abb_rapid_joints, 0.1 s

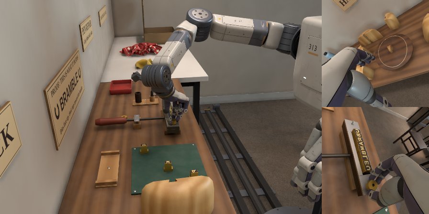R joints 102 24 -119 77 -67 106 10, 530 -215 69, 1 0 -100, -81 -59 0, 17, tips 14 30 124, 24 62 125, 6 62 124, -10 41 57, -21 41 52. L joints 55 72 -19 113 74 -97 28, 490 400 270, 0 0 -100, -100 0 0, 96, tips 15 12 123, 21 -106 124, 4 -106 125, -13 -107 122, -28 -104 102. Torso joints 593. Base. Camera 818 654 539, -25 -87 -42, -96 29 -3
T_ROB_R: MoveAbsJ [101.9,24.1,-118.9,76.6,-66.6,106.2,10.5], vmax, fine, tool0;
T_ROB_R: g_MoveTo 17.0;
T_ROB_R: Set_thumb [14.3,30.1,124.1];
T_ROB_R: Set_index [23.9,62.1,125.3];
T_ROB_R: Set_middle [5.6,62.1,124.4];
T_ROB_R: Set_ring [-10.2,40.8,57.1];
T_ROB_R: Set_little [-21.4,40.6,51.7];
T_ROB_L: MoveAbsJ [55.0,71.7,-18.5,112.9,74.0,-97.1,27.7], vmax, fine, tool0;
T_ROB_L: g_MoveTo 96.0;
T_ROB_L: Set_thumb [15.1,12.0,123.1];
T_ROB_L: Set_index [21.1,-105.7,124.2];
T_ROB_L: Set_middle [4.0,-106.2,125.3];
T_ROB_L: Set_ring [-12.5,-106.9,121.5];
T_ROB_L: Set_little [-28.1,-104.4,102.2];
Set_torso [592.8];
Set_base [0.0,0.0,0.0];

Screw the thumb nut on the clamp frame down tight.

T_ROB_R: MoveAbsJ [99.7,27.5,-117.2,69.5,-53.2,103.3,32.9], vmax, fine, tool0;
T_ROB_R: g_MoveTo 2.1;
T_ROB_R: Set_thumb [16.9,44.1,120.1];
T_ROB_R: Set_index [22.8,56.3,123.5];
T_ROB_R: Set_middle [5.5,57.8,122.7];
T_ROB_R: Set_ring [-10.4,40.9,56.9];
T_ROB_R: Set_little [-21.3,41.3,51.1];
T_ROB_L: MoveAbsJ [55.0,71.7,-18.5,113.1,74.1,-97.0,27.8], vmax, fine, tool0;
